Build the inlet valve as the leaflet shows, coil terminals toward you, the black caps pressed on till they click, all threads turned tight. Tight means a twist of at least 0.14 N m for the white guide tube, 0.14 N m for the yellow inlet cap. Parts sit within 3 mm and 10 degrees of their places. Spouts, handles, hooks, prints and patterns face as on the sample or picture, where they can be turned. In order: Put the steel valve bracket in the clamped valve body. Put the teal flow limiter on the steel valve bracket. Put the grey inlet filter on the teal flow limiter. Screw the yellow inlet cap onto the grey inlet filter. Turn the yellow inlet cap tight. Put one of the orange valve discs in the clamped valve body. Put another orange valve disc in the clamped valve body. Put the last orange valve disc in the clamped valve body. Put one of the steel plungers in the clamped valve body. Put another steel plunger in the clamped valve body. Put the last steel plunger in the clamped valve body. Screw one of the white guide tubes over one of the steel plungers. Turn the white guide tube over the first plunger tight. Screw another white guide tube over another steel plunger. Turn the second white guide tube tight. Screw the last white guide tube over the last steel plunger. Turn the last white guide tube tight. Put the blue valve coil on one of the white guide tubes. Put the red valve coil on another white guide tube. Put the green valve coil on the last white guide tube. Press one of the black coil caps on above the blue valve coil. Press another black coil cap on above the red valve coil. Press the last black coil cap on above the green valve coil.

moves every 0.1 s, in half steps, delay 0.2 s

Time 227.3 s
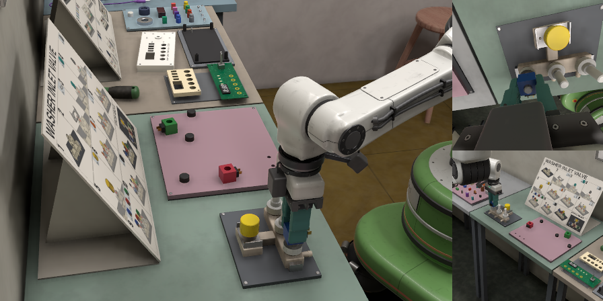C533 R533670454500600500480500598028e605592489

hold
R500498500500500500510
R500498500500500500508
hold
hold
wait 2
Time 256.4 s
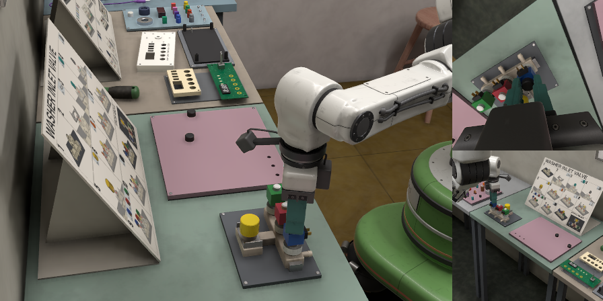C533 R533666454500600500484500401028e602607499

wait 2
R500488500
R500478502
R493464513e507492493
R485458530500502500504
R470464558500506500500
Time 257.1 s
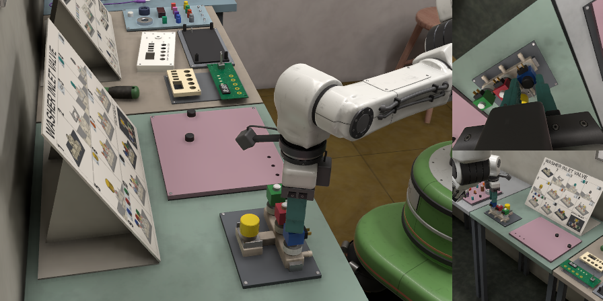C533 R533663454500600500484500401028e603606499

R459476583500508500500
R451490600500510500500e482520520
R449498602500510500500
R449508602502510500500
R449512602502510500500
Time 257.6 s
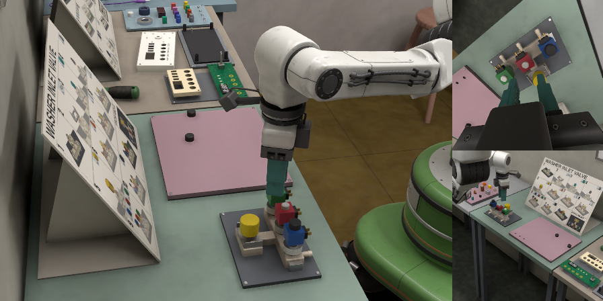C533 R525656470500600499479499402032e601609501

R449516602500512500500e465518526
R449516600500512500500e463514524
R449518600500510500500e461512527
R449520600500510500500e457512529
R449522600500510500500e455510531
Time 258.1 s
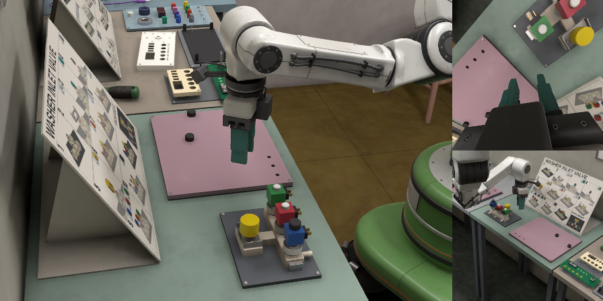C533 R510660499500600500468500405032e591615510

R451522600502512500500e454508534
R451522600502512500500e452504534
R451524600500510502500e450502534
R452526594500510502500
R456526588500508500500
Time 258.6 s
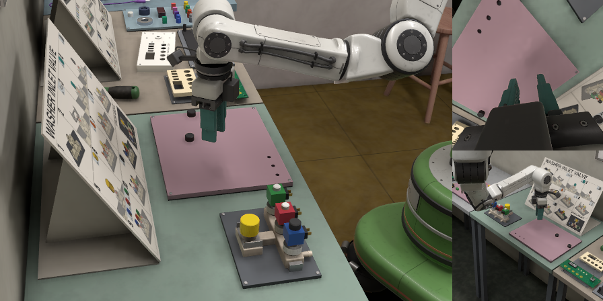C533 R497666526501600500459500409032e578616518

R464526573500506500500
R472524556500504502500
R484520534
R490516519500502500500
hold
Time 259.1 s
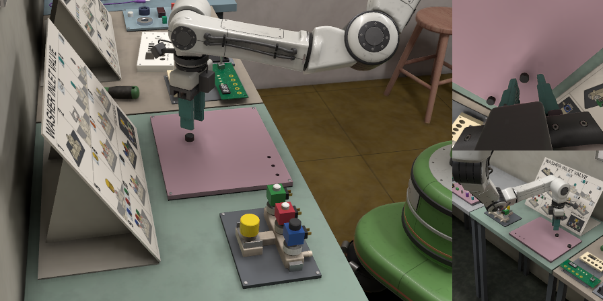C533 R487673545500600500454500411032e568616527

hold
hold
R500500500
hold
R500506500
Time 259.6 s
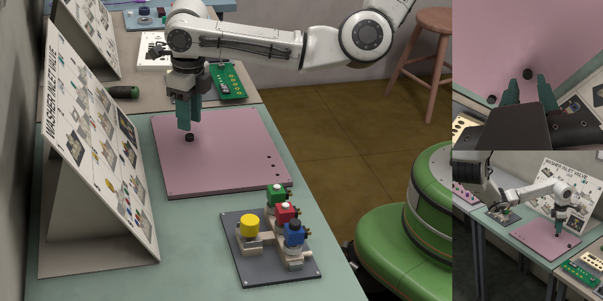C533 R487675546500600500453500412032e567616527

R500514500
R502524500
R502530500e502504502
R502530502e502502502
R500524500500500500468
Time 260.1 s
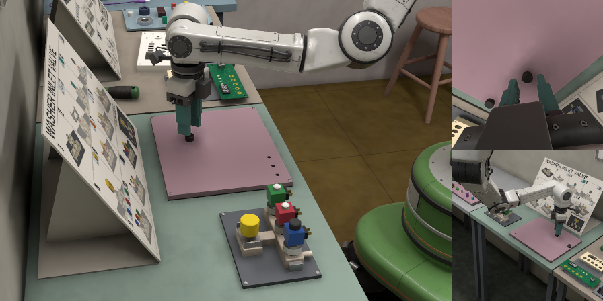C533 R487679546501600500453500412032e568617528

R500516500
R500510500
hold
hold
hold
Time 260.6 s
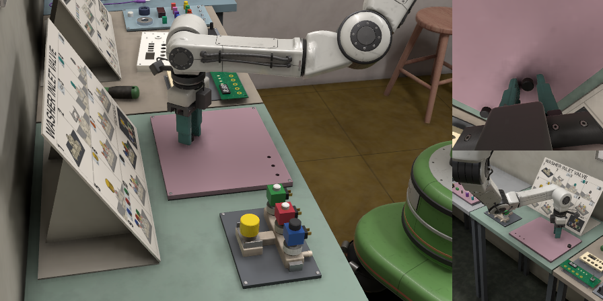C533 R487683546501600500453500412022e568617529

hold
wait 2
R500492500
R500482500
R504466496
R509454487
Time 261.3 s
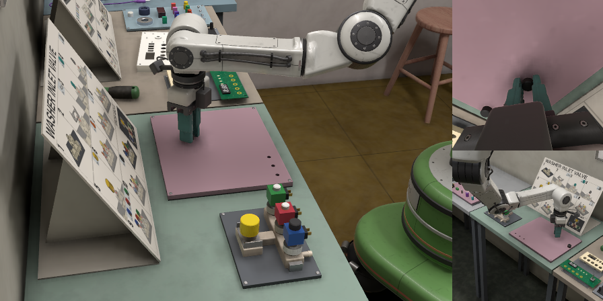C533 R487682546500600500453500412019e568617529

R520442463
R532438442500500500500e534494460
R542444425e543494453
R547454414e549494456
R550466408e552496460
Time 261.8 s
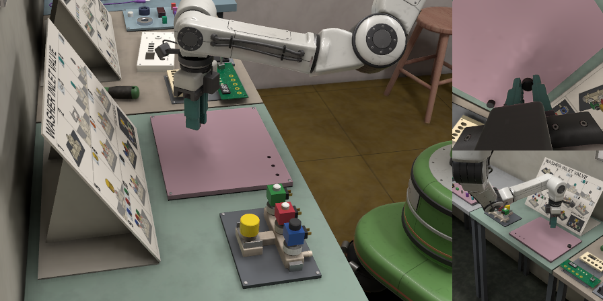C533 R493668535500600500453500412019e575616521

R552472406e552496462
R554478405e552494466
R554480405e553492468
R554486405e551490470
R553488403e547490470
